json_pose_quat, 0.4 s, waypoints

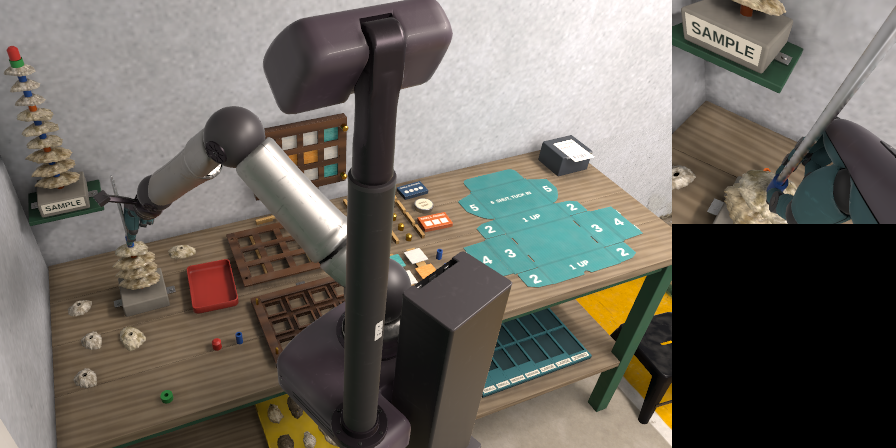R 704 177 204, 11 29 -95, 94 -34 0, 2, tips 16 36 123, 16 61 125, 7 45 63, -10 43 56, -22 42 51. Base. Camera -425 540 1152, 57 -52 -64, -67 -74 1
{"arm": {"position": [0.704, 0.177, 0.204], "rotation": [0.091, -0.809, -0.567, -0.129], "gripper": 0.002, "thumb": [0.016, 0.036, 0.123], "index": [0.016, 0.061, 0.125], "middle": [0.007, 0.045, 0.063], "ring": [-0.010, 0.043, 0.056], "little": [-0.022, 0.042, 0.051]}, "base": [0.000, 0.000, 0.000]}

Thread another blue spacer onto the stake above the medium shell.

{"arm": {"position": [0.704, 0.177, 0.205], "gripper": 0.064, "thumb": [0.015, -0.008, 0.124], "index": [0.014, 0.103, 0.124], "middle": [0.006, 0.044, 0.072], "ring": [-0.010, 0.040, 0.064], "little": [-0.021, 0.039, 0.058]}}
